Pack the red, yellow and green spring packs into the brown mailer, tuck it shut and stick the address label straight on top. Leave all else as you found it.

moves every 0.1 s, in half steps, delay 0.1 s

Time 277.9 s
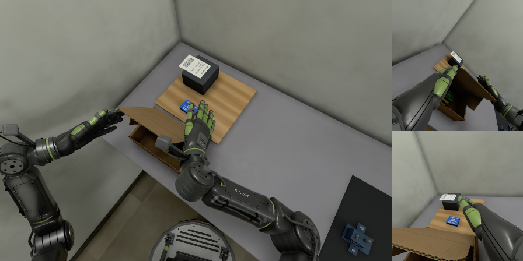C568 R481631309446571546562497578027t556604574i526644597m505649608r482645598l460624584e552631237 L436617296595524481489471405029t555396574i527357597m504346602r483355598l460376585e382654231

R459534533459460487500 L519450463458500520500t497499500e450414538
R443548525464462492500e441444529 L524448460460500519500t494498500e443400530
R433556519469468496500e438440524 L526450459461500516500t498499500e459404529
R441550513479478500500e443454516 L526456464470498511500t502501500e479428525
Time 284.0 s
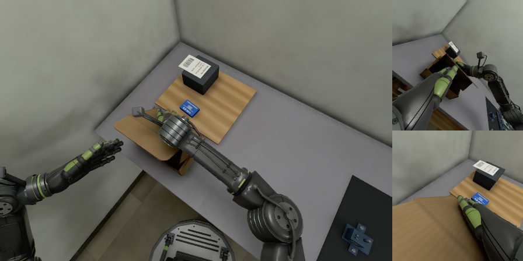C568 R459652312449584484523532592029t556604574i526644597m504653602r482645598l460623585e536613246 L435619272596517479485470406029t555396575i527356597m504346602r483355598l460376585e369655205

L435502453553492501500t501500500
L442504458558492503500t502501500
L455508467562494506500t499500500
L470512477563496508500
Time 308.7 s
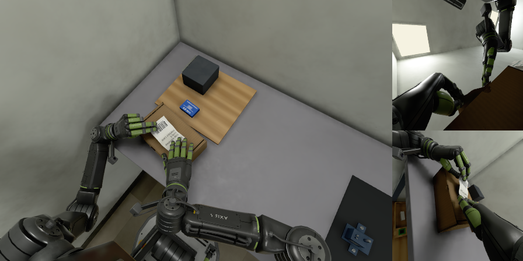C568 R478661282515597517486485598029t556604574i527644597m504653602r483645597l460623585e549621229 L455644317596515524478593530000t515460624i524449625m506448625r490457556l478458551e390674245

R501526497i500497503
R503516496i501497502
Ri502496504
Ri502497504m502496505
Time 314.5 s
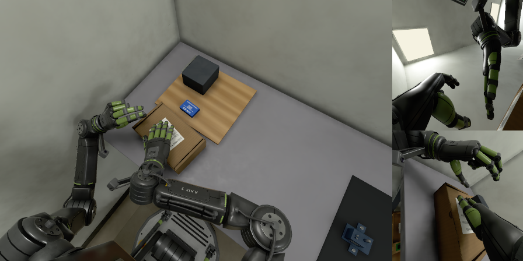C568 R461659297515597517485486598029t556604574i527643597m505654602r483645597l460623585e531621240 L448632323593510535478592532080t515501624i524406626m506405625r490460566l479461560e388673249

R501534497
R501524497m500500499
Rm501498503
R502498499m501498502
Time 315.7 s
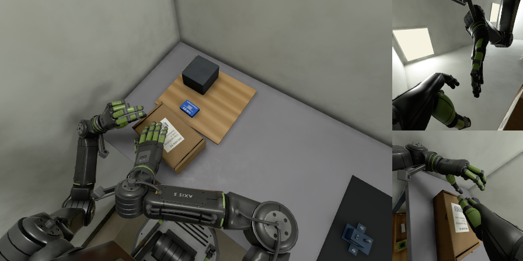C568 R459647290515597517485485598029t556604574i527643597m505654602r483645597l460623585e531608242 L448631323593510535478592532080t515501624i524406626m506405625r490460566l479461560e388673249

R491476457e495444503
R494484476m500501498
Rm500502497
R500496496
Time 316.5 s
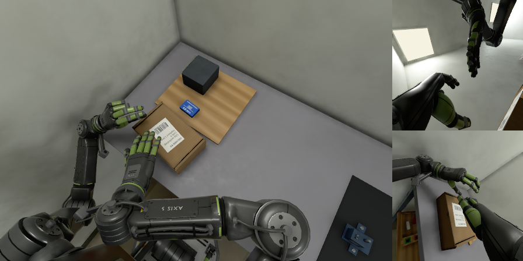C568 R457639279515597517485485598029t556604574i527643597m505653603r483645597l460623585e530596243 L448632323593510535478592532080t515501624i524406626m506405625r490460566l479461560e388673249

Rm500500499
Rm500499501
hold
hold
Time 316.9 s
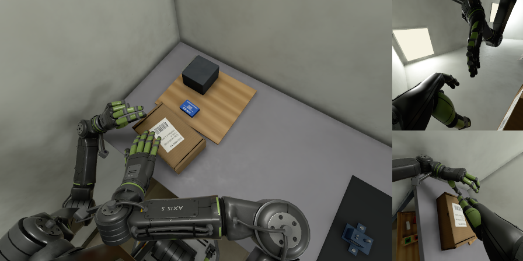C568 R457639279515597517485485598029t556604574i527643597m505654601r483645597l460623585e530596243 L448632323593510535478592532080t515501624i524406626m506405625r490460566l479461560e388673249

hold
hold
hold
hold
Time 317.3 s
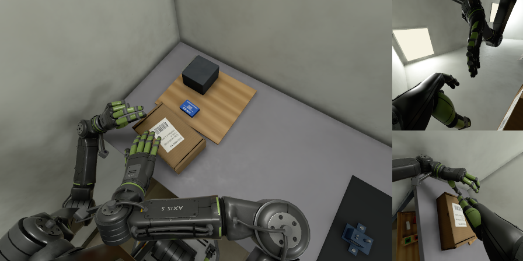C568 R457639279515597517485485598029t556604574i527643597m505653602r483645597l460623585e530596243 L448632323593510535478592532080t515501624i524406626m506405625r490460566l479461560e388673249

hold
hold
hold
hold
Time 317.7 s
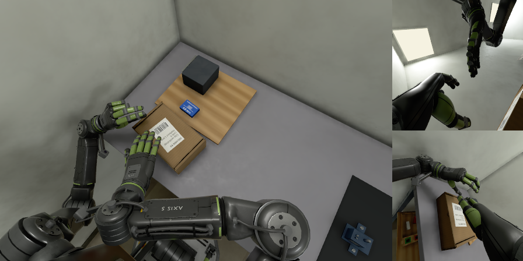C568 R457639279515597517485485598029t556604574i527643597m505653602r483645597l460623585e530596243 L448632323593510535478592532080t515501624i524406626m506405625r490460566l479461560e388673249

done
